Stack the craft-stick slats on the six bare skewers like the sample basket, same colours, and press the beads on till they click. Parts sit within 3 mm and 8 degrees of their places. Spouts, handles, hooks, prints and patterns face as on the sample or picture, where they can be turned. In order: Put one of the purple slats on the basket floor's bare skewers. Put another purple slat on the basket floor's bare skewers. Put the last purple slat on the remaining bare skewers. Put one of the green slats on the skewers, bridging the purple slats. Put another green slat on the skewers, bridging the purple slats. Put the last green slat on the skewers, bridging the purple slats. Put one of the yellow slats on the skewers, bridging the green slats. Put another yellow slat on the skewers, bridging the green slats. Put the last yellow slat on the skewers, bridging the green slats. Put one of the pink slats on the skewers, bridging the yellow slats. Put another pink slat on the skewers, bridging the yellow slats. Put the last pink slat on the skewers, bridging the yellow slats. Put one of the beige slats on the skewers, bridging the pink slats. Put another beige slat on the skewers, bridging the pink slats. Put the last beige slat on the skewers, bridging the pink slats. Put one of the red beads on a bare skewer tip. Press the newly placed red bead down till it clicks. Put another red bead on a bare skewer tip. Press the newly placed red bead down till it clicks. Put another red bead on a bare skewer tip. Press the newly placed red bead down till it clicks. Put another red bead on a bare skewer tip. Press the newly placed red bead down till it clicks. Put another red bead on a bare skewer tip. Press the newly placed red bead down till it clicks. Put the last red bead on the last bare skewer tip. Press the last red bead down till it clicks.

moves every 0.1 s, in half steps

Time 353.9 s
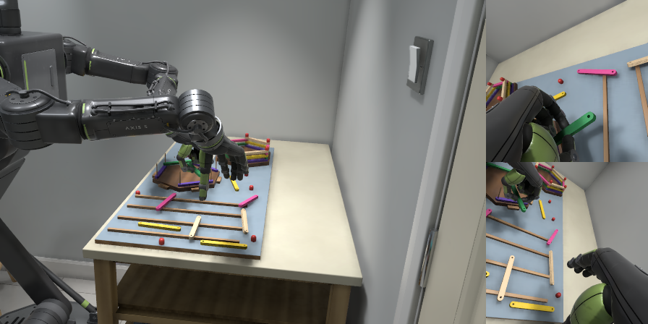C521 R491601475503600506544493590096t515488623i521606624m504606625r487607622l472604602e408561444 L471624547501600499410500456001t517466606i518443608m507456567r490459560l478460554e437568612

L444486552500462500500e501486518
L444492552500462500500e503470514
L446498552502462502500e503466512
L446504550502464502500e501472510
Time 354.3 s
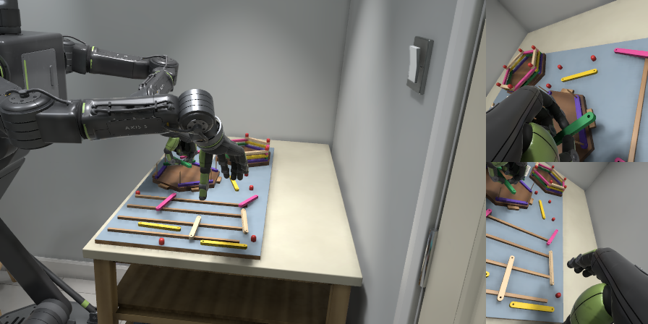C521 R491601475503600506544493590096t515488623i521606624m504606625r487607622l472604602e408561444 L460623558501600500426500433001t517466606i518443608m507456567r490458560l478460554e438564616

L450510546500466502500e501476514
L459516541500470502500e499488508
L470518530500480502500e500492504
L480514519500488500500e500494498
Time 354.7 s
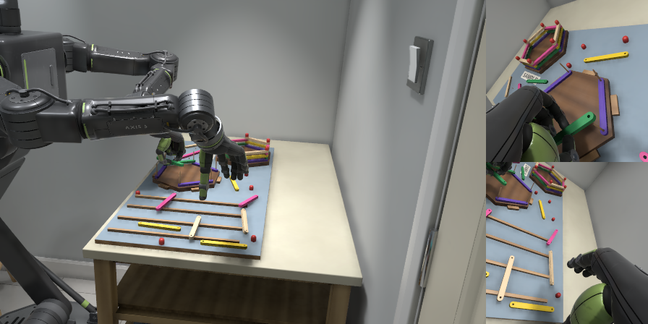C521 R491601475503600506544493590096t515488623i521606624m504606625r487607622l472604602e408561444 L453626565501600499439500421001t517466606i518443608m507456568r490458560l478460554e437560619

L489512509e500496496
L496504504500498502500e502488496
L498502502
hold
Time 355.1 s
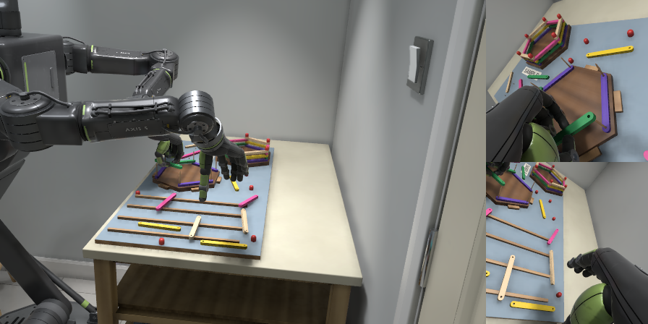C521 R491602475503600506544493590096t515488623i521606624m504606625r487607622l472604602e408562444 L452628566500600499441500419001t517466606i518443608m507456568r490458560l478460554e438559618

hold
hold
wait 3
L498500502
hold
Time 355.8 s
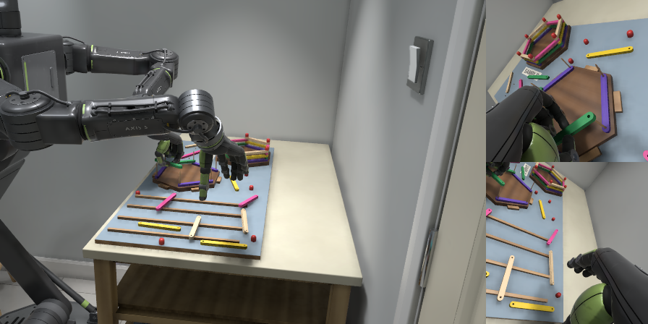C521 R491601475503600506544493590096t515488623i521606624m504606625r487607622l472604602e408562444 L452627566500600499441500420001t517466606i518443608m507456568r490458560l478460554e438559618

hold
hold
L498502498506500498500
L498504496510498497500e505494468
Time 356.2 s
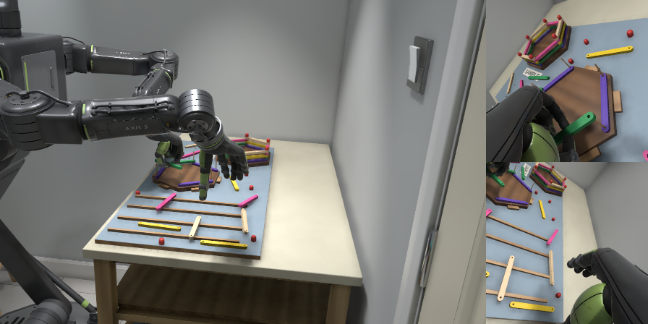C521 R491601475503600506544493590096t515488623i521606624m504606625r487607622l472604602e408562444 L452628565500600501441501420001t517466606i518443608m507456568r490458560l478460554e438559617

L498506498e504484472
L500504502e503480490
L498506504e501492492
L498502504e501490490
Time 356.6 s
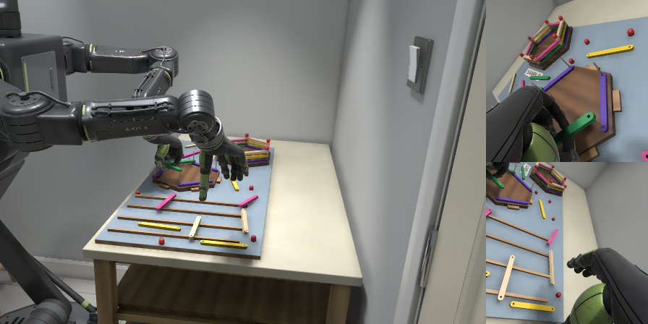C521 R491601475503600506544493590096t515488623i521606624m504606625r487607622l472604602e408562444 L452629565501600504441504419001t517466606i518443608m507456568r490458560l478460554e439556613

L498504502e503488490
L498506502e500488494
hold
hold
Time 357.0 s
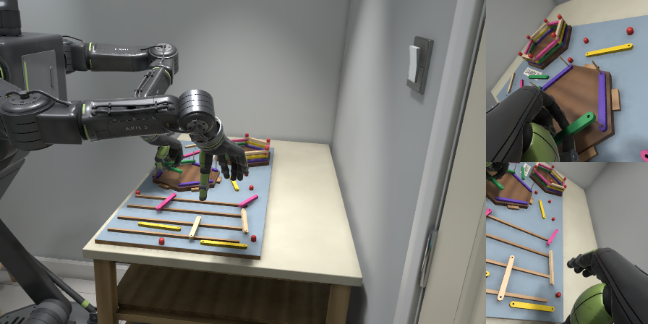C521 R491602475503600506544493590096t515488623i521606624m504606625r487607622l472604602e408562444 L452631565501600504441504419001t517466606i518443608m507456568r490458560l478460554e439554612

hold
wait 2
L498506502
L498512502502500502500
L498520502
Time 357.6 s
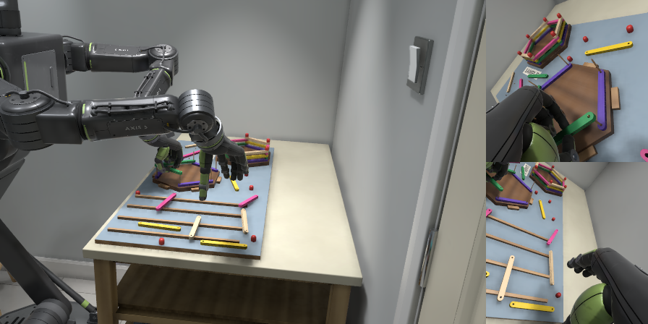C521 R491601475503600506544493590096t515488623i521606624m504606625r487607622l472604602e408562444 L452632565501600505441504419001t517466606i518443608m507456568r490458560l478460554e439555612

L500524502
L500528502
L498526502
L498518502
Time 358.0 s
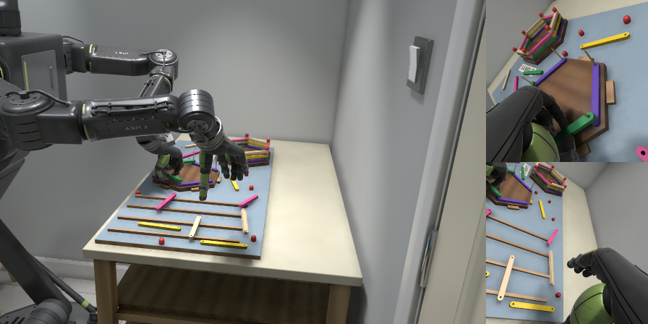C521 R491602475503600506544493590096t515488623i521606624m504606625r487607622l472604602e408562444 L452638565500600505441504419001t517466606i518443608m507456568r490458560l478460554e439559611

L498510502
L498504502
hold
hold
Lt500499499i500502499
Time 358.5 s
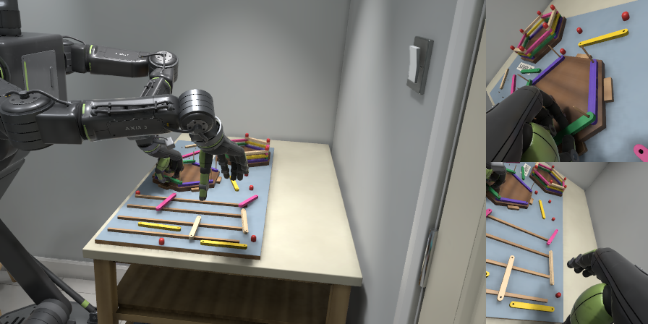C521 R491601475503600506544493590096t515488623i521606624m504606625r487607622l472604602e408562444 L452640565500600505441504419001t517466606i518443608m507456568r490458560l478460554e439560610

L498496502t500499500i500501500
Lt500501500i500499500
L498494502t500504500i500497500
L498490502t500505500i500495500
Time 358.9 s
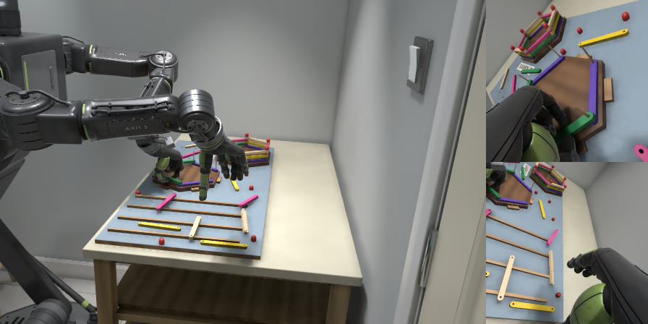C521 R491602475503600506544493590096t515488623i521606624m504606625r487607622l472604602e408562444 L452639565500600505441504419003t517467606i518441608m507456568r490458560l478460554e439560610

L500482502i499496500
L500470504t500501500i499496499m500500503r500500502l500500502
L498460506t500499500m500500505r500502503l501502503e501470510
L501454514496504500500m500500505r500501505
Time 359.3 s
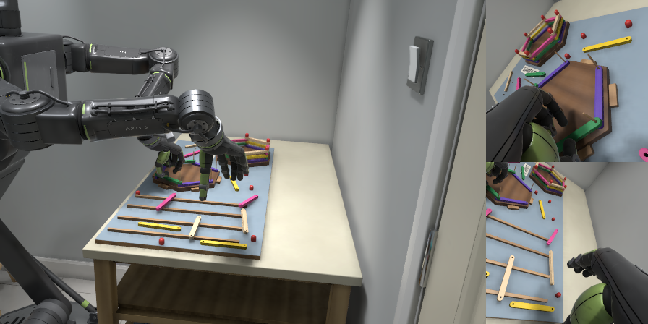C521 R491602475503600506544493590096t515488623i521606624m504606625r487607622l472604602e408562444 L452633566500600505441504419009t517471606i518436608m507456570r490459562l478460556e439556612

L504454530496510504500r500501503l501501503
L509458561491520507500m500500502r500500502
L515466587487528509500r500500502
L518472600487532511500l500500501e447468640
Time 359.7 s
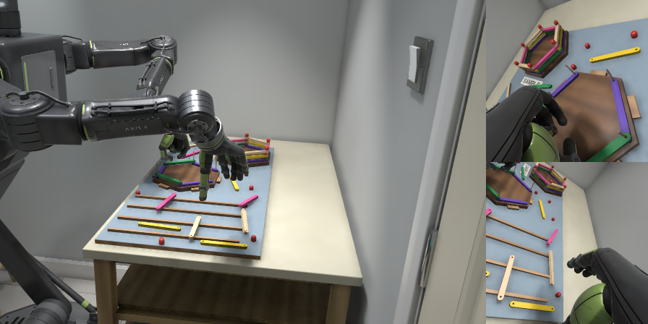C521 R491602475503600506544493590096t515488623i521606624m504606625r487607622l472604602e408562444 L454625577496600499431497428009t517470606i518436607m507457574r490460565l479461559e434548630

L520478602487534513500e431474635
L520484602487534513500e420486624
L518492602489534513500
L520500600491536513500
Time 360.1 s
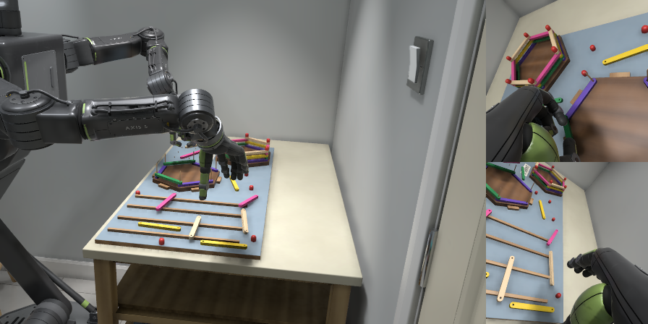C521 R491601475503600506544493590096t515488623i521606624m504606625r487607622l472604602e408562444 L458622598485599492416483448009t517470606i518436607m507457574r490460566l479461559e418545657

L520508602491536515500
L522516602493534515500
L520526598493534515500
L519538588495532516500e468510522
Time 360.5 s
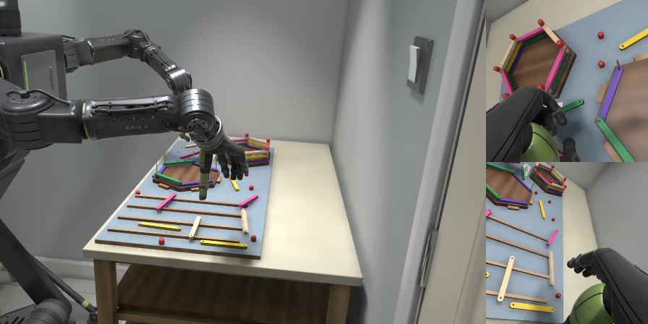C521 R491601475503600506544493590096t515488623i521606624m504606625r487607622l472604602e408562444 L462626620471595491409470472009t517470606i518436607m507457574r490460566l479461559e402549671

L516544576497528512500
L510542553497520508500
L503536532500512506500
L501524514
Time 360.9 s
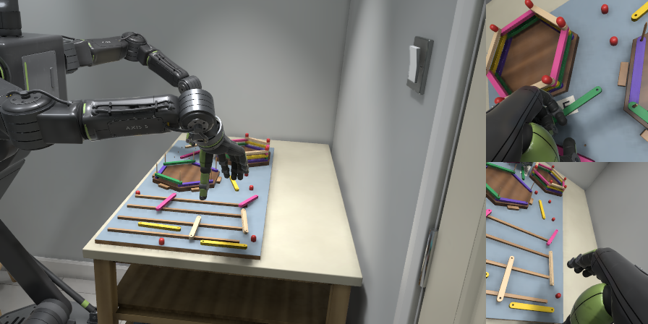C521 R491601475503600506544493590096t515488623i521606624m504606625r487607622l472604602e408562444 L465634632463593493408463486009t517470606i518436607m507457574r490460566l479461559e400551672

L500514502
hold
hold
hold
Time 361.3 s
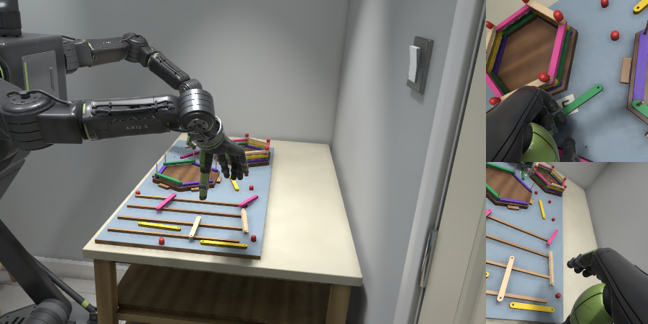C521 R491601475503600506544493590096t515488623i521606624m504606625r487607622l472604602e408562444 L465637633463593494408462487009t517470606i518436607m507457574r490460566l479461559e401552672

hold
hold
L496496496
hold
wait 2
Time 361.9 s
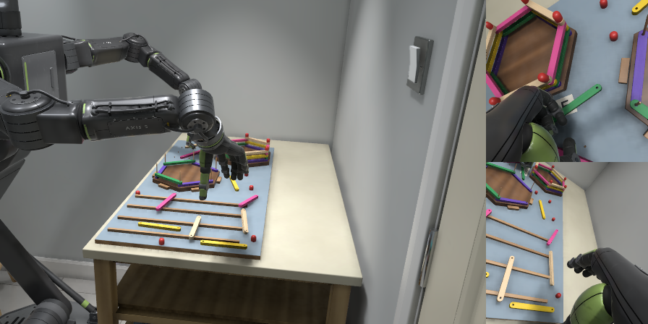C521 R491601475503600506544493590096t515488623i521606624m504606625r487607622l472604602e408562444 L465637632463593494408462487009t517470606i518436607m507457574r490460566l479461559e401552672

L498504500e506492496
L498512500
L498516500500502500500
L498518500
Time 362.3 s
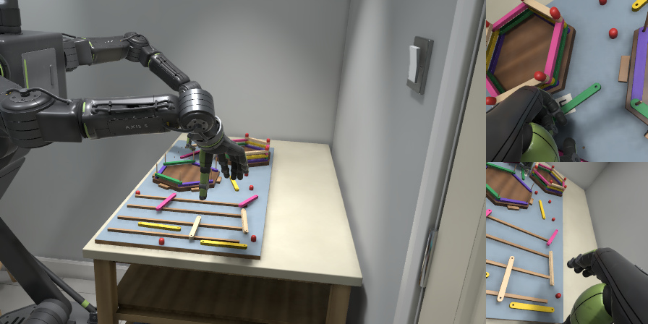C521 R491601475503600506544493590096t515488623i521606624m504606625r487607622l472604602e408561444 L465639633463593494408462487009t517470606i518436607m507457574r490460566l479461559e402552671

L498510500
L496506498
L488504495i500500501
L481504490
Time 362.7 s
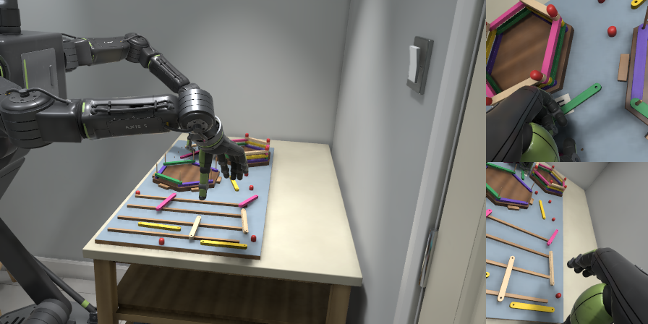C521 R491601475503600506544493590096t515488623i521606624m504606625r487607622l472604602e408561444 L465641632464593495408463488008t517470606i518437607m507457574r490460566l479461559e402552671

L475504488
L475502488i500499501
L481496492
L488490497i500499501
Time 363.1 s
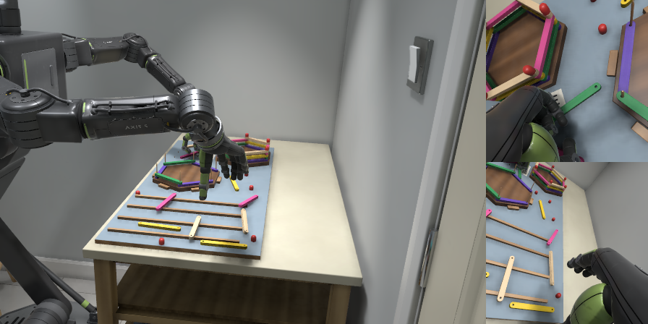C521 R491601475503600506544493590096t515488623i521606624m504606625r487607622l472604602e408561444 L461640630463593495408463488008t517470606i518436608m507457574r490460566l479461559e401552672

L498486496500500498500
L506486494501500490500
L513484491503500482500
L517482485504500474500
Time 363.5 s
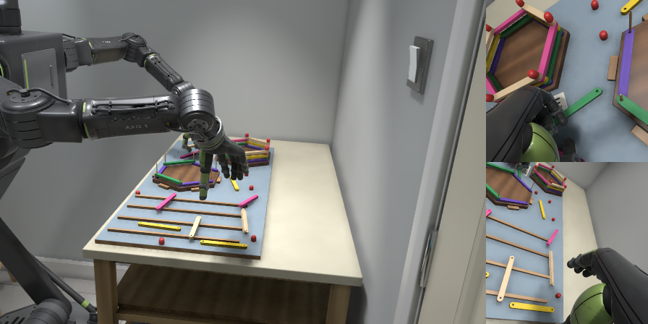C521 R491601475503600506544493590096t515488623i521606624m504606625r487607622l472604602e408561444 L463638629470595496406469488008t517470606i518436608m507456574r490460566l479461559e399552673

L522484482504500470500
L524490482504500470500
L521498484504500472500
L517506485502500474500
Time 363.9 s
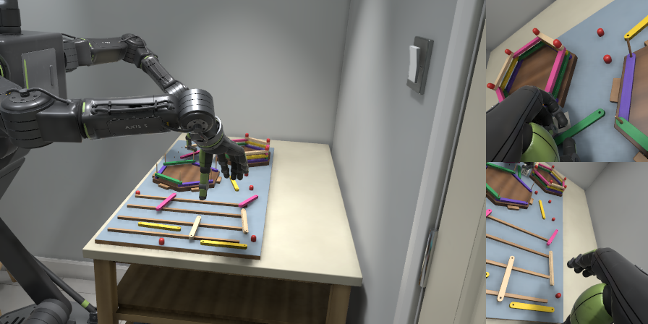C521 R491601475503600506544493590096t515488623i521606624m504606625r487607622l472604602e408561444 L469636626490600499401490487008t517470606i518436608m507456574r490460566l479461559e399553673

L511514491501500482500e510506495
L506516494501500488500
L504512496
L498508498
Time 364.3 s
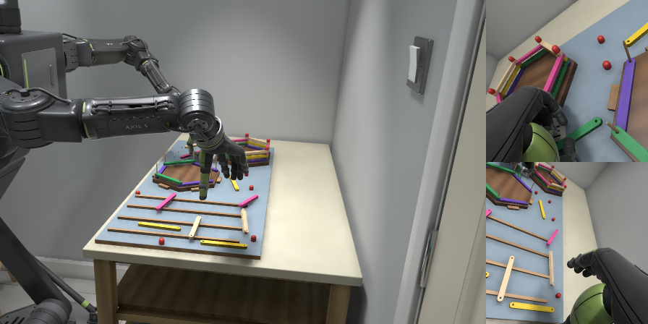C521 R491601475503600506544493590096t515488623i521606624m504606625r487607622l472604602e408561444 L471639624500600500401500487008t517470606i518436608m507456574r490460566l479461559e401555672

hold
L498500500
hold
L498498500
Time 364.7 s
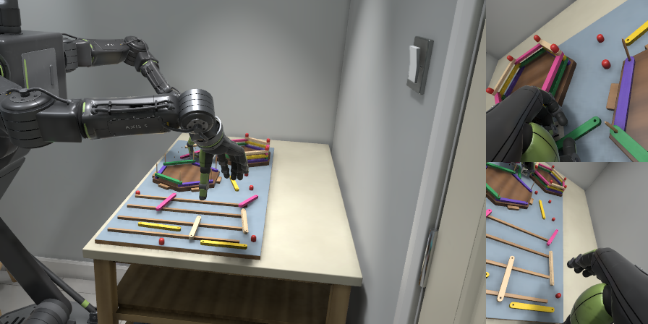C521 R491601475503600506544493590096t515488623i521606624m504606625r487607622l472604602e408561444 L471641624500600500401500487008t517470606i518436608m507456574r490460566l479461559e401555672

L498498500
L498504500
L500512500
L500514500500498500500
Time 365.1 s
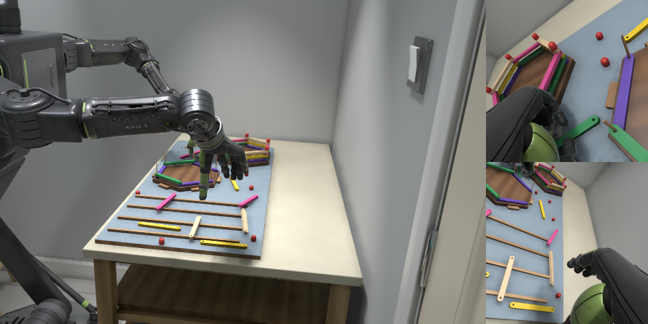C521 R491601475503600506544493590096t515488623i521606624m504606625r487607622l472604602e408561444 L471642624500600500401500487008t517470606i518436608m507456574r490460566l479461559e401556672

L498514500
L498510500
L498506500
L498502500
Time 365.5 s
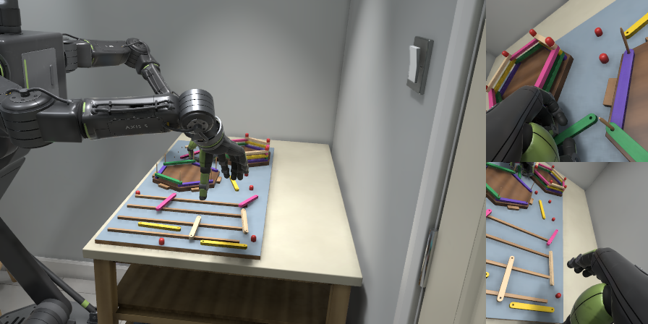C521 R491601475503600506544493590096t515488623i521606624m504606625r487607622l472604602e408561444 L471645624500600500401500486008t517470606i518436608m507456574r490460566l479461559e402557671

hold
Lt500495500i500505500
hold
hold
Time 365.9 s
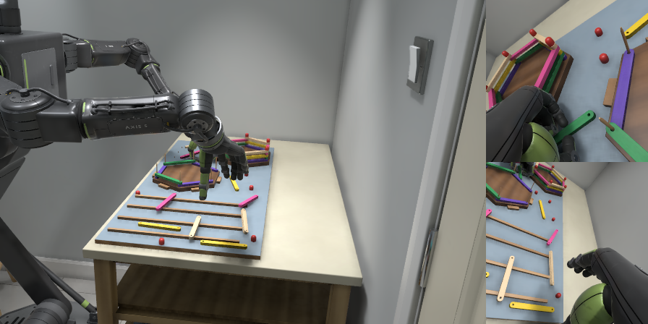C521 R491601475503600506544493590096t515488623i521606624m504606625r487607622l472604602e408561444 L471645624500600499401500486004t517467606i518439608m507456574r490460566l479461559e402557671

Li501505500
Li501505500
Lt500503500i500501500
Lt500500498i500502498m500500499r500500499l500500499
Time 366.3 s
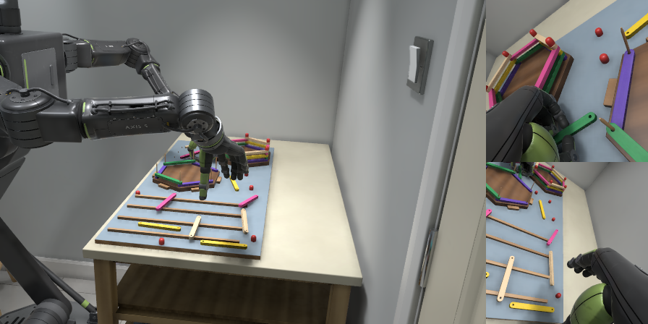C521 R491601475503600506544493590096t515488623i521606624m504606625r487607622l472604602e408561444 L471645624500600499401500486003t517467607i518441608m507456574r490460566l479461559e402557671

Lt501497497i501503497m500500497r500500497l501500497
Lt501497498
Lt501497499i501504499m500500497r500500497
Lm500500497r500500497l501499497
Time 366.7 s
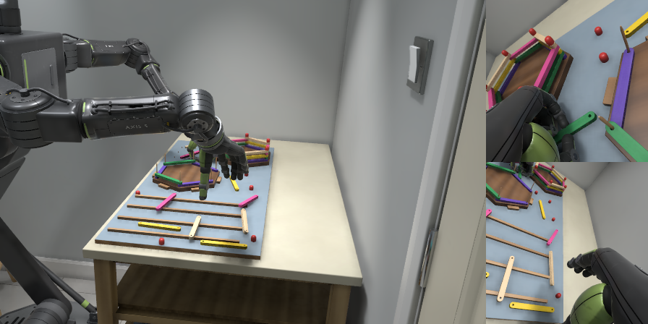C521 R491601475503600506544493590096t515488623i521606624m504606625r487607622l472604602e408561444 L471645625500600500401500486001t518466605i519442607m507456570r490460563l479461556e402557671

L498498498m500500497
Lt500497499i500504498m500500497r500500497
Lt500496499i500505498m500500497r500500497l500500498
Lt500497499m500500497l500500498
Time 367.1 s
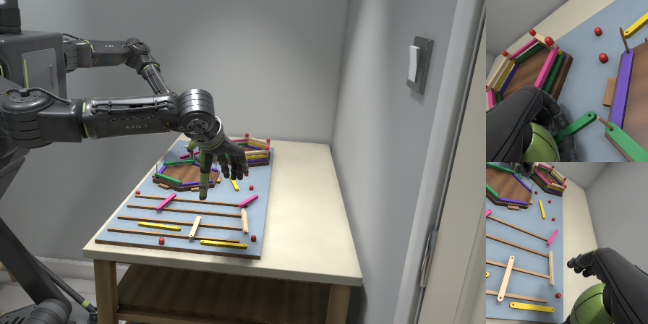C521 R491601475503600506544493590096t515488623i521606624m504606625r487607622l472604602e408561444 L471645624500600499401500486001t518466606i518442607m507456567r490460559l479460553e402557671

L498492500i501504499m500500497r500499498
L498484500t500498499i501503499m500499498l500499499
L498466500m500499500r499498499
L498448500l500499501
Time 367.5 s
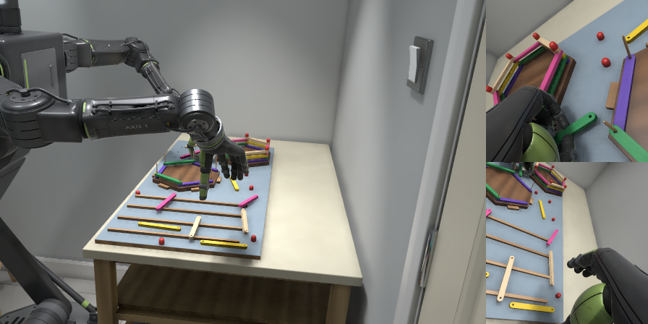C521 R491601475503600506544493590096t515488623i521606624m504606625r487607622l472604602e408561444 L471640624500600499401500486001t518466606i519443608m507455565r490459558l479459552e401556672

L498440500t500498500m500500502r500499501
Re504502504 L498440498e490478505
L501446490502502500500l500500501
L506452474502506500500t500498499i500502499m500500501r500500501
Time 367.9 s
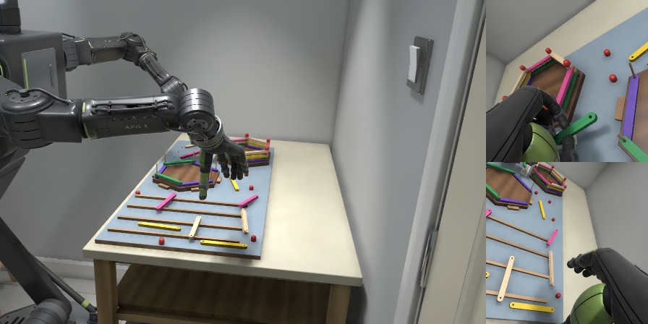C521 R491601475503600506544493590096t515488623i521606624m504606625r487607622l472604602e408561444 L472629623500600500401500487002t518466606i519443608m507456566r490458559l479459553e398552673

L512462449500508500500
L520468421500512500500m500500501l500501501
L524478406500514500500e568482451
L526486402500516500500e571484443
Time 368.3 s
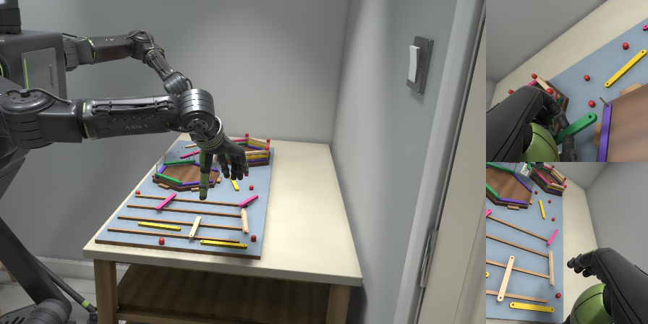C521 R491601475503600506544493590096t515488623i521606624m504606625r487607622l472604602e408561444 L476623609500600500400500495002t518466606i519443608m507456567r490458560l478460554e408549667

L526494402500516500500e569490437
L526500402500516500500e563498437
L521508409498514500500e557502434
L518512421498512500500
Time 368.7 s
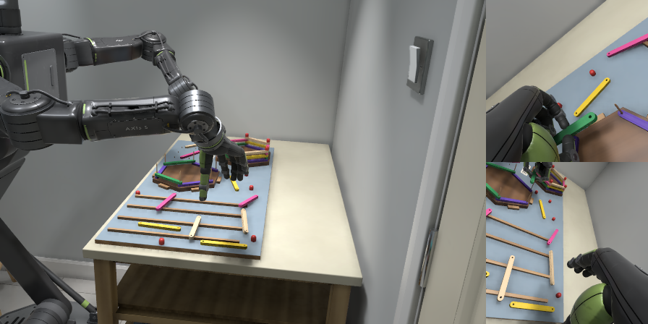C521 R491602475503600506544493590096t515488623i521606624m504606625r487607622l472604602e408562444 L482624586499600500400499507002t518466606i519443608m507456567r490458560l478460554e422548653

L515512443500508498500
L509514465500506498500
L503510484
L500506496
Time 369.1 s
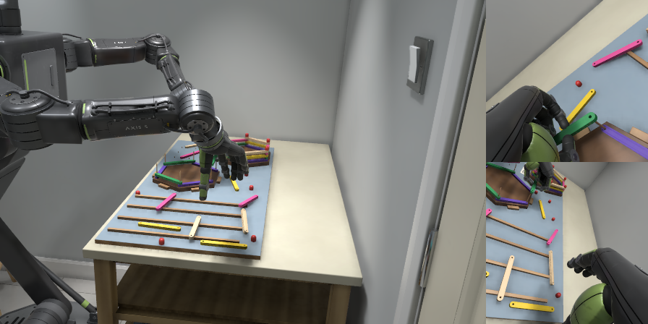C521 R491601475503600506544493590096t515488623i521606624m504606625r487607622l472604602e408562444 L484627579500600500401500511002t518466606i519443608m507456567r490458560l478460554e427549647

hold
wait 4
L496500502
hold
L498498502
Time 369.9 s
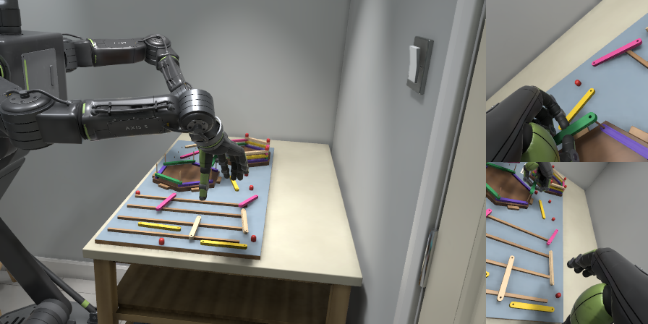C521 R491601475503600506544493590096t515488623i521606624m504606625r487607622l472604602e408562444 L484628579500600500401500511002t518466606i519443608m507456567r490458560l478460554e427550647

hold
hold
L498500502
L496502502500498502500
L496504502
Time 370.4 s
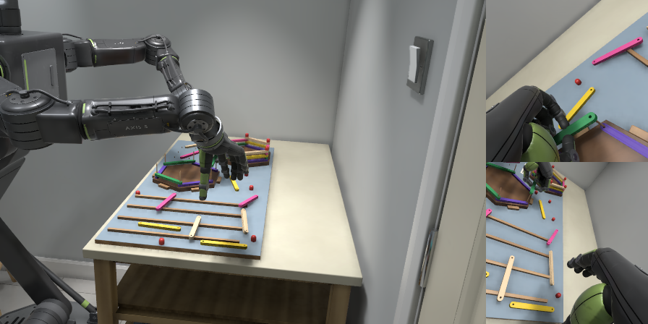C521 R491601475503600506544493590096t515488623i521606624m504606625r487607622l472604602e408562444 L484628580500600500401500511002t518466606i519443608m507456567r490458560l478460554e427550647

L498504500
L498504500
L498504500
L498504502
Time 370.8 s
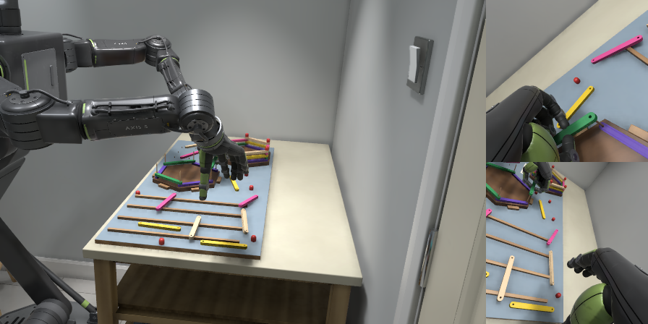C521 R491601475503600506544493590096t515488623i521606624m504606625r487607622l472604602e408562444 L484629580499600500401499510002t518466606i519443608m507456567r490458560l478460554e427551646

L498506502
hold
hold
hold
